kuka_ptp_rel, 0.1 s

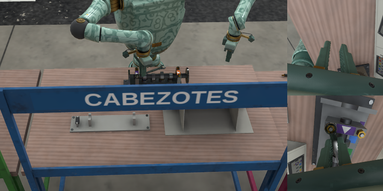R joints 105 46 -101 117 -118 100 124, 422 -188 143, 0 -1 -100, -99 -11 0, 12. L joints 123 43 -120 97 -99 91 -114, 504 245 184, -1 -1 -100, 71 -70 0, 20. Torso joints 331. Base. Camera 1720 -679 1359, -66 25 -70, 35 94 1

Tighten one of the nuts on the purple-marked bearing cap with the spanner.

R: PTP_REL {A1 -0.06, A2 -0.20, A3 0.04, A4 -0.14, A5 -0.18, A6 0.14, A7 0.83}
R: GRIP(0.2)
